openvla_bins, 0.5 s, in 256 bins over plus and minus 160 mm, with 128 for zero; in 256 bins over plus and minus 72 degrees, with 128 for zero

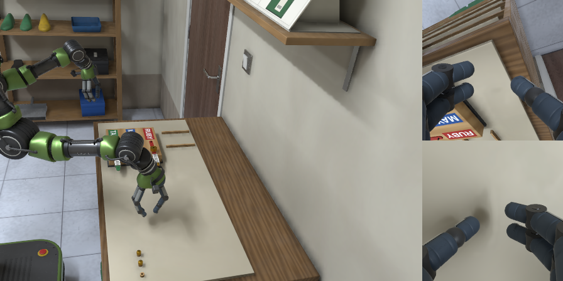R -200 225 1313, -10 93 36, -91 6 -41, 25, tips 0 -21 145, 12 20 147, -12 21 147. L -533 -200 1849, 11 92 39, 24 -40 88, 35, tips 0 26 146, 12 -26 147, -12 -25 146. Base. Camera 957, 10 -86 -51

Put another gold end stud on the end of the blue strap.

127 185 42 127 140 136 50 128 128 128 128 128 128 128 128 128 128 128 128 128 128 128 72 128 128 128 128 128 128 128 128 128 128 128 128
